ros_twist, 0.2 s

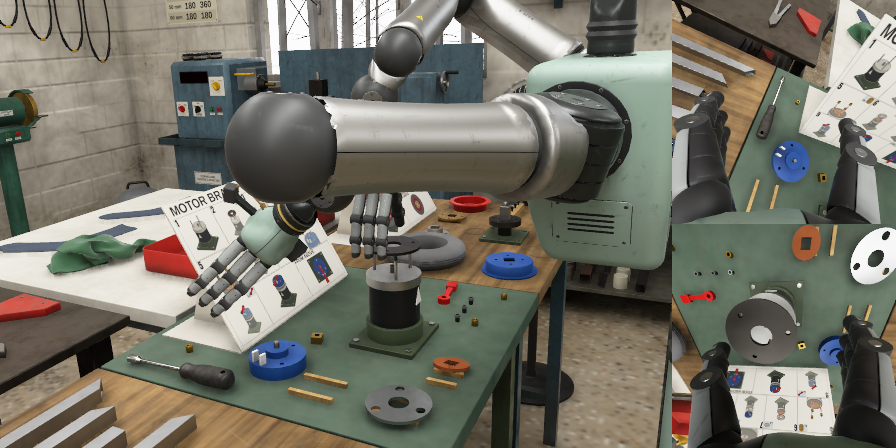R 391 35 215, -1 -8 -100, -5 100 -8, 126, tips 0 -75 145, 23 73 147, 0 73 147, -23 74 147. L 554 266 206, 78 4 -62, 23 -94 23, 126, tips 0 76 145, 23 -74 147, 0 -74 147, -23 -74 147. Base. Camera -50 987 543, 47 -84 -28, -88 -48 -5

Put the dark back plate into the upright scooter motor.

right_twist: {linear: {x: -0.002, y: -0.049, z: 0.016}, angular: {x: 0.11, y: 0.01, z: 0.82}}
right_gripper: {position: 0.121}
right_thumb: {thumb_x: 0.000, thumb_y: 0.013, thumb_z: -0.001}
right_index: {index_x: 0.000, index_y: -0.011, index_z: 0.000}
right_middle: {middle_x: 0.000, middle_y: -0.014, middle_z: -0.001}
right_ring: {ring_x: 0.000, ring_y: -0.016, ring_z: 0.000}
left_twist: {linear: {x: 0.000, y: 0.000, z: 0.000}, angular: {x: 0.00, y: 0.00, z: 0.00}}
left_gripper: {position: 0.126}
left_thumb: {thumb_x: 0.000, thumb_y: 0.000, thumb_z: 0.000}
left_index: {index_x: 0.000, index_y: 0.000, index_z: 0.000}
left_middle: {middle_x: 0.000, middle_y: 0.000, middle_z: 0.000}
left_ring: {ring_x: 0.000, ring_y: 0.000, ring_z: 0.000}
cmd_vel: {linear: {x: 0.000, y: 0.000}, angular: {z: 0.00}}
